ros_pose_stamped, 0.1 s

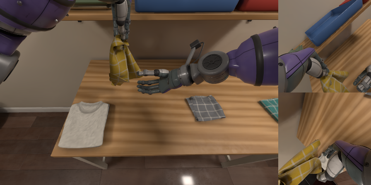R 453 -5 1023, 5 100 0, 30 -1 -96, 60, tips 15 10 124, 21 84 125, 4 85 125, -12 85 121. L 516 46 1151, 1 0 -100, -98 21 -1, 0, tips 13 -41 125, 21 -46 124, 4 -53 126, -12 -47 122. Base. Head 0 52. Camera 159 0 1316, 62 0 -78, 0 -100 0
right_pose: {position: {x: 0.4531, y: -0.0054, z: 1.0232}, orientation: {x: -0.701, y: -0.089, z: -0.123, w: 0.697}}
right_gripper: {position: 0.0600}
right_thumb: {thumb_x: 0.0150, thumb_y: 0.0095, thumb_z: 0.1241}
right_index: {index_x: 0.0212, index_y: 0.0845, index_z: 0.1254}
right_middle: {middle_x: 0.0037, middle_y: 0.0846, middle_z: 0.1254}
right_ring: {ring_x: -0.0122, ring_y: 0.0849, ring_z: 0.1214}
left_pose: {position: {x: 0.5156, y: 0.0463, z: 1.1513}, orientation: {x: -0.629, y: 0.777, z: -0.004, w: 0.004}}
left_gripper: {position: 0.0000}
left_thumb: {thumb_x: 0.0127, thumb_y: -0.0414, thumb_z: 0.1246}
left_index: {index_x: 0.0209, index_y: -0.0455, index_z: 0.1239}
left_middle: {middle_x: 0.0042, middle_y: -0.0535, middle_z: 0.1256}
left_ring: {ring_x: -0.0124, ring_y: -0.0467, ring_z: 0.1221}
base: {forward: 0.0000, left: 0.0000, turn_left: 0.000}
head: {pan: 0.001, tilt: 0.899}

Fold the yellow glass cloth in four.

right_pose: {position: {x: 0.4531, y: 0.0046, z: 1.0183}, orientation: {x: -0.704, y: -0.046, z: -0.080, w: 0.704}}
right_gripper: {position: 0.0604}
right_thumb: {thumb_x: 0.0152, thumb_y: 0.0096, thumb_z: 0.1241}
right_index: {index_x: 0.0211, index_y: 0.0847, index_z: 0.1254}
right_middle: {middle_x: 0.0037, middle_y: 0.0848, middle_z: 0.1255}
right_ring: {ring_x: -0.0122, ring_y: 0.0851, ring_z: 0.1214}
left_pose: {position: {x: 0.5156, y: 0.0460, z: 1.1516}, orientation: {x: -0.629, y: 0.777, z: -0.004, w: 0.004}}
left_thumb: {thumb_x: 0.0182, thumb_y: -0.0715, thumb_z: 0.1105}
left_index: {index_x: 0.0190, index_y: -0.0320, index_z: 0.1168}
left_middle: {middle_x: 0.0042, middle_y: -0.0435, middle_z: 0.1206}
left_ring: {ring_x: -0.0123, ring_y: -0.0465, ring_z: 0.1220}
